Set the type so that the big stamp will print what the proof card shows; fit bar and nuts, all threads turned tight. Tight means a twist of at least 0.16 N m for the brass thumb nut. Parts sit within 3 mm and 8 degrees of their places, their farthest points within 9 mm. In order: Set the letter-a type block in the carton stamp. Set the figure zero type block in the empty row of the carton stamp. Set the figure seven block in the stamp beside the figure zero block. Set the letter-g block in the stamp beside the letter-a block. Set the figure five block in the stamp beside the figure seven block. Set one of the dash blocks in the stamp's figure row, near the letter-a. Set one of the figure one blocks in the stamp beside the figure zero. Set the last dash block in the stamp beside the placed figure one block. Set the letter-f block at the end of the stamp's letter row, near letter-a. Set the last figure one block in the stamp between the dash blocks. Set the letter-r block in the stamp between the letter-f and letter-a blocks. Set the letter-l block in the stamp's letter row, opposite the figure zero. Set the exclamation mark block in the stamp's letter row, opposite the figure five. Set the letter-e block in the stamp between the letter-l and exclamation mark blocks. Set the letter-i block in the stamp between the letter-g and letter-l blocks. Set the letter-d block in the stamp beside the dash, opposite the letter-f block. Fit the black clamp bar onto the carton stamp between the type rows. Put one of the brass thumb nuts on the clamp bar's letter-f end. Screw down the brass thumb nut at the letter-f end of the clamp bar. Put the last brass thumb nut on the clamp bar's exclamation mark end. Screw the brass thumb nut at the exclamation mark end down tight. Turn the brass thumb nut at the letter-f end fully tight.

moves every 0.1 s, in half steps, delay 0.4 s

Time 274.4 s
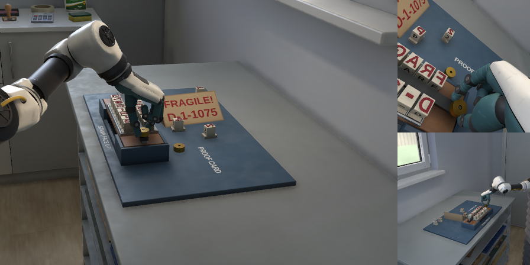C524 R477613511500600500595500532005t504532625i527557626m507545569r490542561l478540556e422577430

Rt498501499i502501499
Rt497498500i504504500
Rt499496500i501505500
Rt505494500i496507500
Rt511494500i490506500
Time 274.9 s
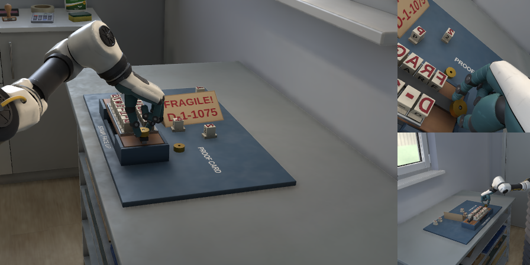C524 R477613511500600500595500532005t504531625i527558626m507545569r490542561l478540556e422577430

Rt513495500i488505500
Rt499501500i501500500
Rt500501500i497502500m500499503r500500502l500500501
Rt502501500i495502500m500499504l501499503
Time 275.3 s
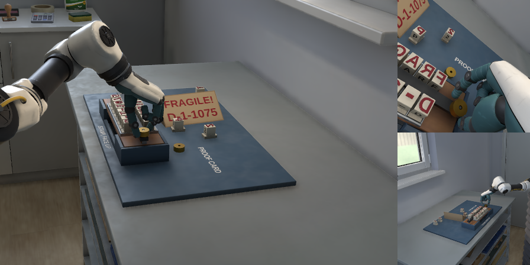C524 R477613511500600500595500532013t505527625i527564625m507545569r490542561l478540556e421577430

Rt505499500m500499504
Rt503491500i497509500r500500502l501499503
R498496501r500499501
Rr500499501l500500501
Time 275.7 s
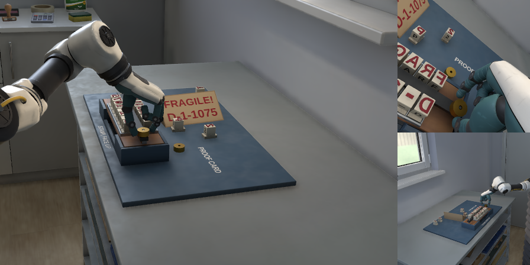C524 R477613511500600500595500532016t510525625i520568625m507545571r490542562l478540556e421577430

Rr500499501
R498488504
R498472504r500499501
R501462512500494500500
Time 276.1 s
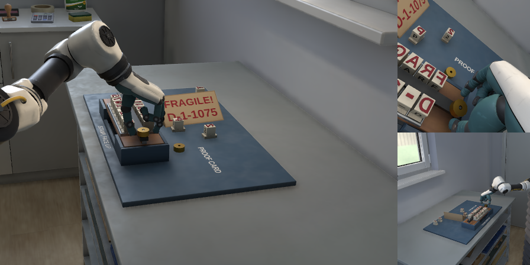C524 R477613511500600500595500532027t515518625i515576625m507544574r490542565l479539560e422577429

R506464523500484500500
R510474535500476500500
R512484544500470500500
R515492544500466500500
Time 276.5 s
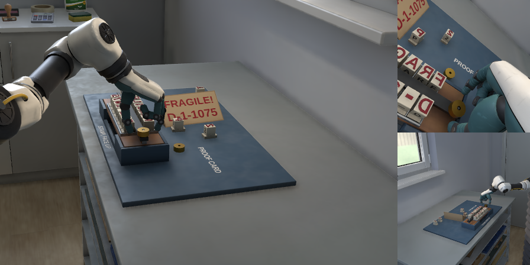C524 R477611511500600500595500532029t515516625i515577625m507544574r490541565l479539560e423576429

R516496543500462500500
R518498536499454498500
R522498531500442500500
R527496522502432499500
